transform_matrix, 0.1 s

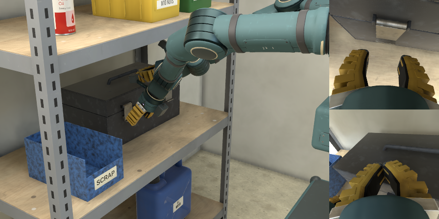R 818 -40 742, 88 37 -28, 39 -92 0, 0. L 763 44 635, 58 -2 -81, -3 -100 0, 49. Camera -53 1076 1187, 53 -76 -37, -82 -57 0
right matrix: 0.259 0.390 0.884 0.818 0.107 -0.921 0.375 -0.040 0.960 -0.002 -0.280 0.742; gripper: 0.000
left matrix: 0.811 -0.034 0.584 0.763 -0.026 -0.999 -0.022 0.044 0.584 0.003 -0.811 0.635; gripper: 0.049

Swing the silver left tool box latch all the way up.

right matrix: 0.259 0.390 0.884 0.829 0.108 -0.921 0.375 -0.041 0.960 -0.002 -0.280 0.735
left matrix: 0.811 -0.035 0.584 0.773 -0.027 -0.999 -0.022 0.044 0.585 0.003 -0.811 0.623; gripper: 0.048
